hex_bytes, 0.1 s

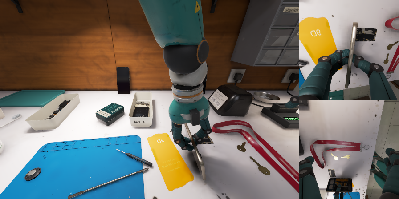R 373 154 158, 0 100 0, 6 0 -100, 126, tips 0 -90 137, 12 88 138, -12 88 138. L 113 249 212, 23 97 2, 97 -23 5, 0, tips 0 9 145, 12 -5 147, -12 -7 147. Base. Head -1 29. Camera 1047, 0 48 88, 100 0 0

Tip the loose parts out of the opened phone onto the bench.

8008008008008008000008008008008008008008008008008028057E9800800800FF8800800800800800800800800800800800800800800
